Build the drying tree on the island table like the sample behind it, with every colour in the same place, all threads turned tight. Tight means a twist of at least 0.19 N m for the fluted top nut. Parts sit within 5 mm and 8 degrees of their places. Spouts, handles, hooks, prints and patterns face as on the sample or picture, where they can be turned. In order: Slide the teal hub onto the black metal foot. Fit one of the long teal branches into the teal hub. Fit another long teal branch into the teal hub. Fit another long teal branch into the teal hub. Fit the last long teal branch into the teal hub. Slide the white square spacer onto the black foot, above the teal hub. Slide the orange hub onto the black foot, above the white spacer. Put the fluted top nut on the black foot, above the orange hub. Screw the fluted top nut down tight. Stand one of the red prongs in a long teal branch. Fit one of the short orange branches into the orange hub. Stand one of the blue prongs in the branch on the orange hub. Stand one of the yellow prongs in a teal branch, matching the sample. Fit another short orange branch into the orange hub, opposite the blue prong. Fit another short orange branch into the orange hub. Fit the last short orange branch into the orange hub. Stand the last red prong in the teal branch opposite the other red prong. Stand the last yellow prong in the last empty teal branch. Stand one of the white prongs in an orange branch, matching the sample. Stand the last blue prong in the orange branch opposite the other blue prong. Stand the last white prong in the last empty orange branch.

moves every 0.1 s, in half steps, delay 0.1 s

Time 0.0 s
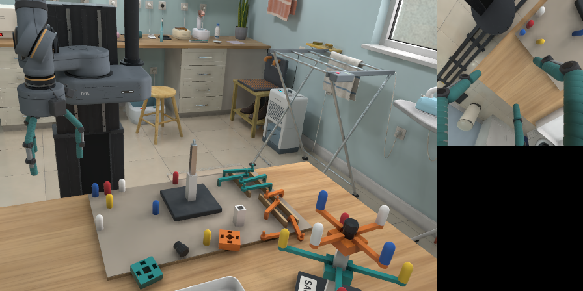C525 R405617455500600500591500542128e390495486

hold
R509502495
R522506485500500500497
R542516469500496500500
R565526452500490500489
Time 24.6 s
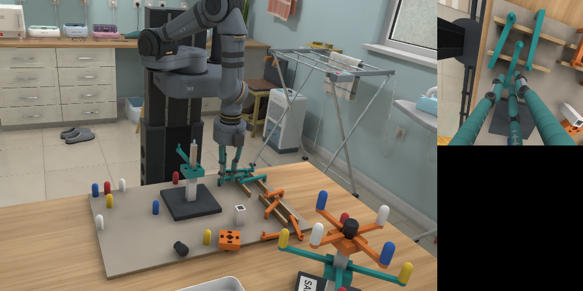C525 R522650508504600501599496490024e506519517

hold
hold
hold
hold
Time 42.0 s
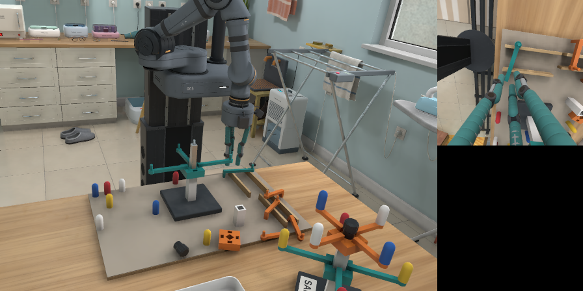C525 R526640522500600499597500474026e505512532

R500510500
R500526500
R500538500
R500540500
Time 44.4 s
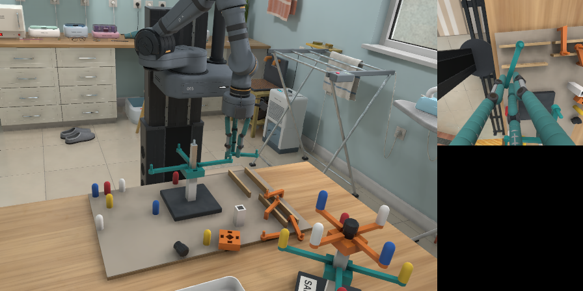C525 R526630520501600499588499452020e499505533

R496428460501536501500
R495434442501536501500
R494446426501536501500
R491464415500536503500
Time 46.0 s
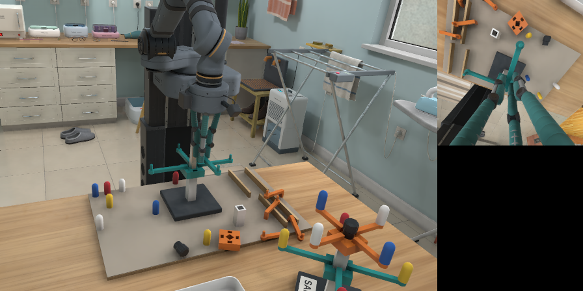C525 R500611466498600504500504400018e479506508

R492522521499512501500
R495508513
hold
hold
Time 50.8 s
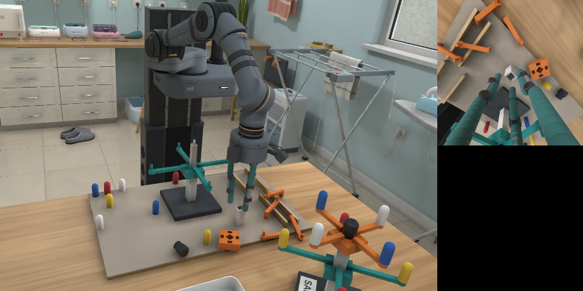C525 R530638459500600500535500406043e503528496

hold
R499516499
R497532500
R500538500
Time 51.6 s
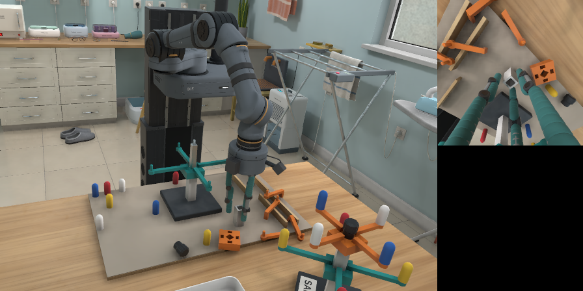C525 R530646459500600500535500406043e504533494

R500500500499500499479
hold
hold
hold
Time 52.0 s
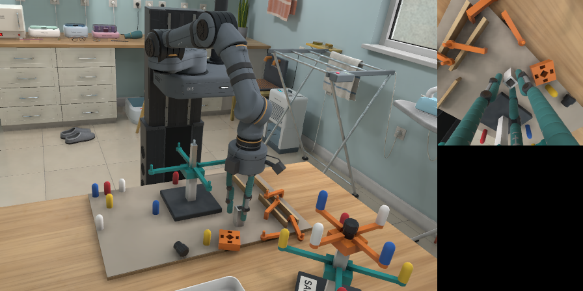C525 R530646459501600499535499406031e504533495

hold
hold
hold
R500502500500500500493
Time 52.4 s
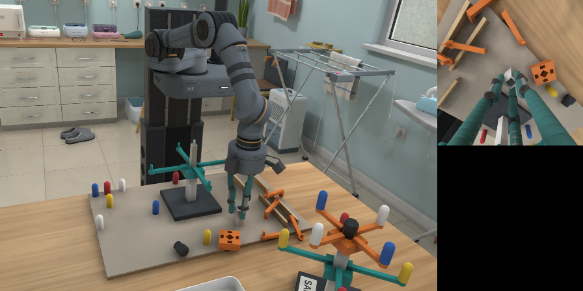C525 R530646459501600499535499406028e503533495

R500498500
R500480500
R497456500
R492426500e481454518
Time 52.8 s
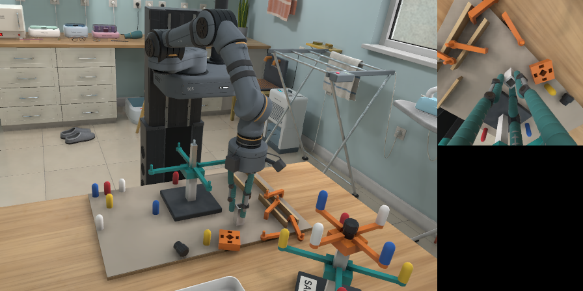C525 R530643459501600499535499406028e503532495

R483404502501498501500e472444523
R470396503
R459400503501498501500
R446408504501498501500
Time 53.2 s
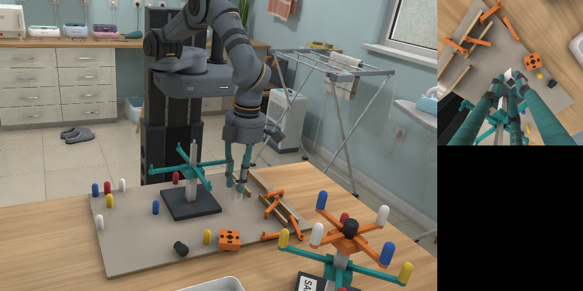C525 R525623459501600499536499407028e497519500

R435410504501496501500
R429414509
R427420516501498501500
R430426530501496501500
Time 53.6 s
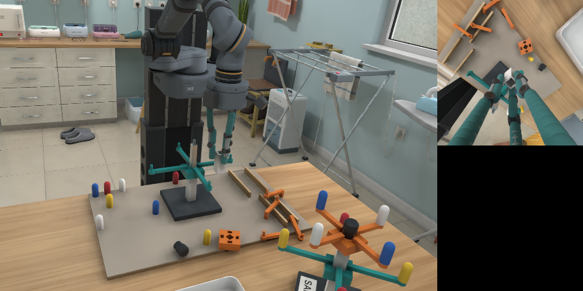C525 R509601461501600498539498408028e482504509

R432430545
R441444566503498500500
R454464579503498500500
R471490566
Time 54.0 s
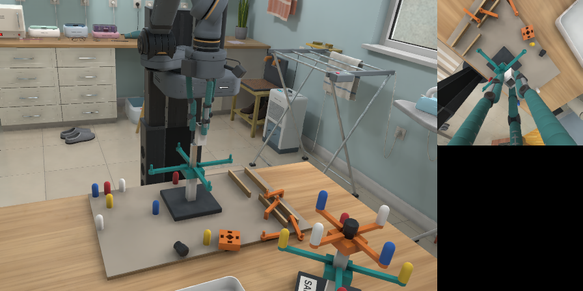C525 R497589474501600498541498409028e471493524

R485510539503498503500
R494514517
hold
hold
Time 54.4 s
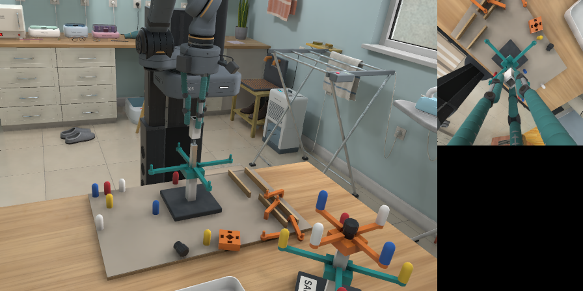C525 R494591480500600499541500409028e469492527

hold
R501512501
R501526501500500497500
R500528503
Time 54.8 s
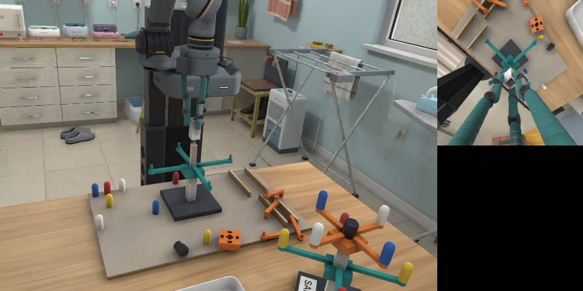C525 R495593480501600500541499409028e469493526

R499524501
R500524503
R501526501
R500536500e502516490
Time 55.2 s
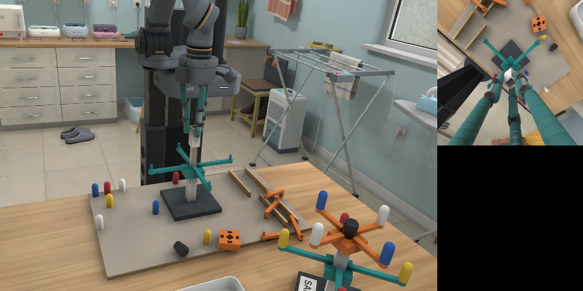C525 R494598480501600499541499409028e470494525

R500548500
R500558500
R500562500
R500550500
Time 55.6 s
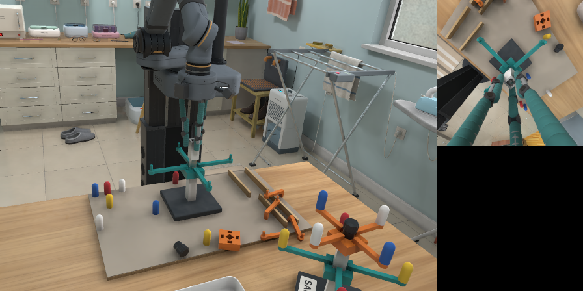C525 R494611480501600500542499409028e472499520

R499532501
R500514503
hold
hold
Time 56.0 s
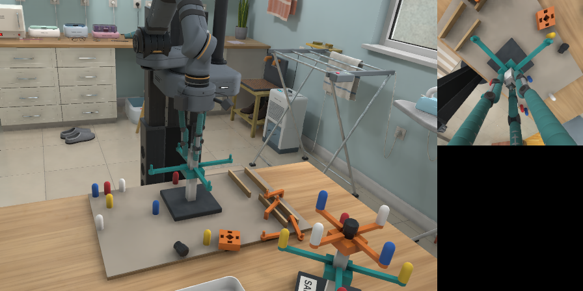C525 R494615480501600499541499409028e473501518

R501502501500500500512
hold
hold
R500502500
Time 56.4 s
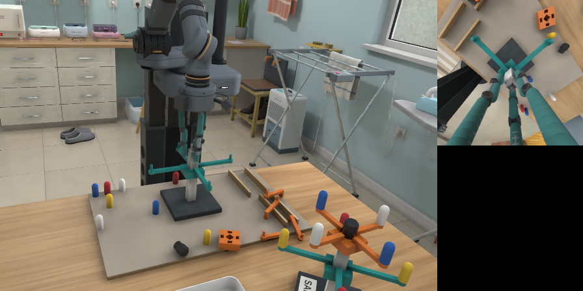C525 R495615480501600499541499409039e473501518

hold
hold
R500488500
R500470500
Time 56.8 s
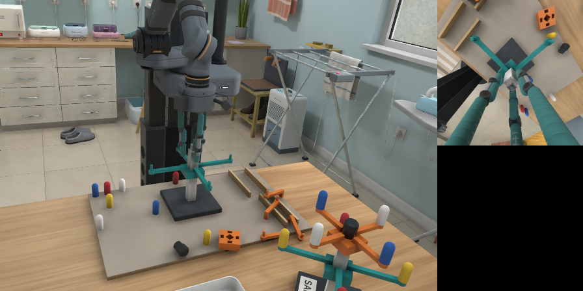C525 R494615480501600499541499409040e473501519

R500454500
R500444500
R503446494
R509458486
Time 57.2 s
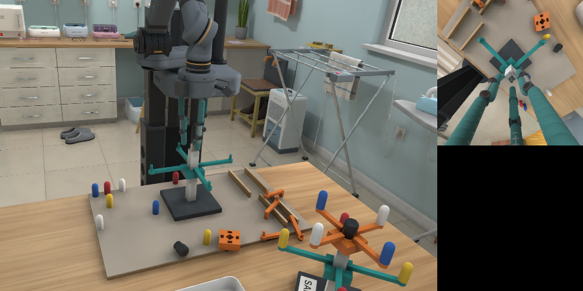C525 R494605480501600499541498409040e471497522

R519480468501496501505
R536504444501488501500
R547524428500478500513
R550534425500468500500
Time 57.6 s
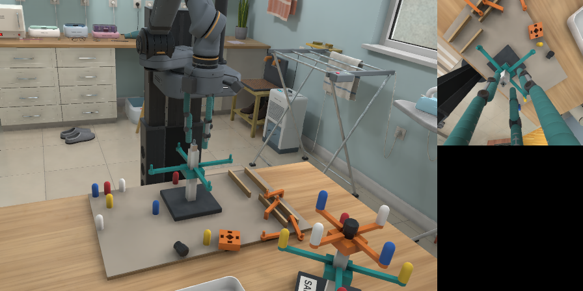C525 R500602472501600500547499412047e474498518

R549538426500464500513
R549542426497464500500
R547546428497464500512
R545552431497464500500e541566445
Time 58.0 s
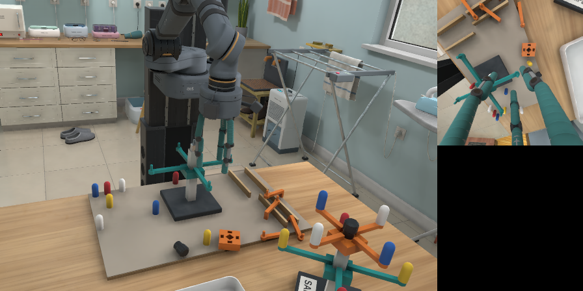C525 R511610455501600501569500427063e485509503

R540560438497466500512
R536568444499468499500
R531574454497476497500
R525578463496488498500
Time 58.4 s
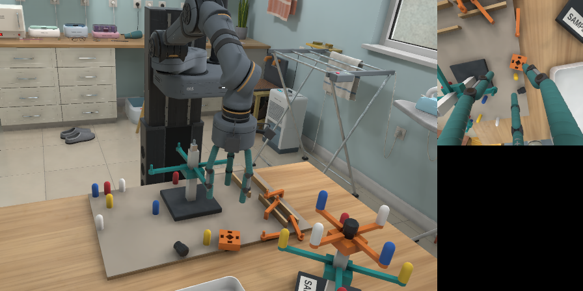C525 R519624442500600502584501446077e495524491

R518578472
R512580481
R506574486
R503558492
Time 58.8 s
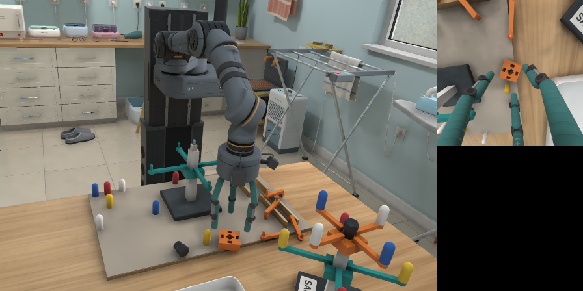C525 R523643437500600501586500449077e500541483

R501536499
R500514500
hold
hold
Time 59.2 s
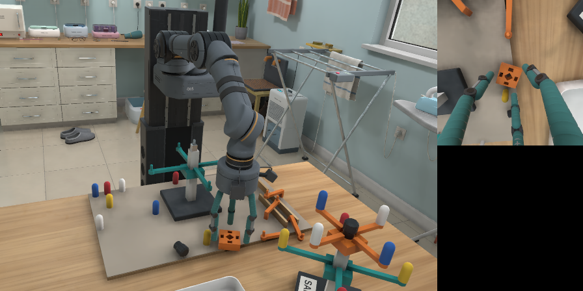C525 R523647437501600500586499449077e501544483

hold
R501512499
R501524499
R501528499
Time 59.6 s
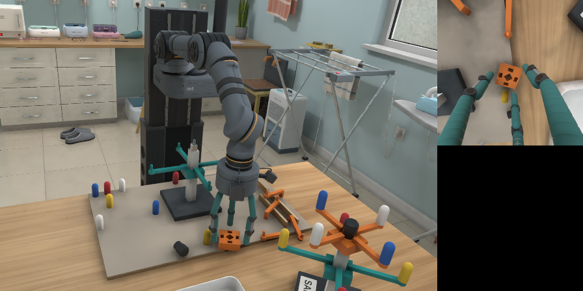C525 R523649436501600500586499449077e501545482

R499524499
R499514499
R500504500
hold
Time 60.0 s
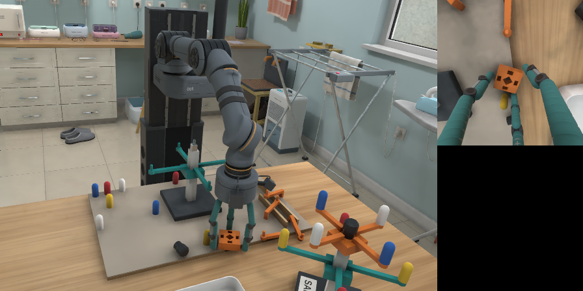C525 R523653436501600500586499449077e501548482

R500500500500500500480
hold
hold
hold
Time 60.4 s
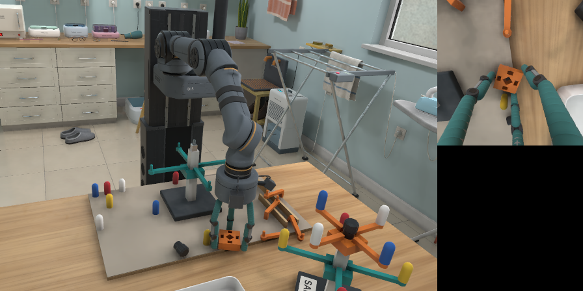C525 R523653436501600500586499449065e501548482

hold
hold
R500502500500500500492
hold
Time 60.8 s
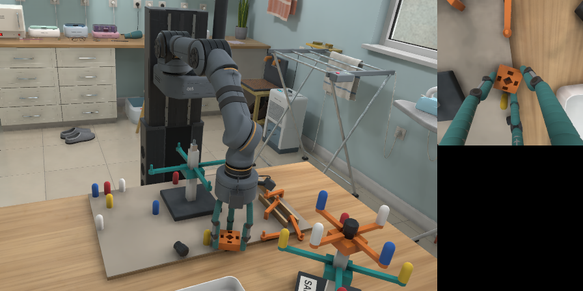C525 R523653436501600500586499449064e501548482

R500498500
R500480500500500500504
R500458500e493476507
R500428500
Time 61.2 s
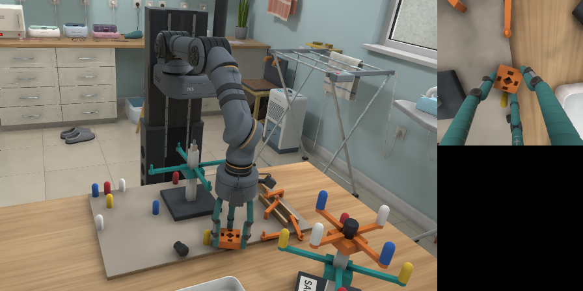C525 R524649436501600499586499449064e501545482

R499406501
R500396503501500501500
R498394504501502501500
R491396514501504501500
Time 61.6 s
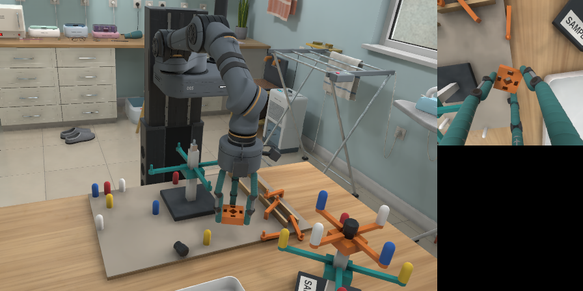C525 R523630436501600499586499449064e499535485

R479402528501506501500
R465418550501512501500
R454434565503516500500
R448444573503518500500e446438562
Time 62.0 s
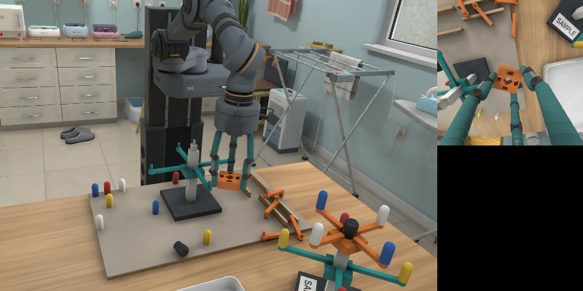C525 R518611444500600498582499443064e494518493

R445450579503520500500
R444452580503520500500
R445452579503520500500
R445454579504520502500
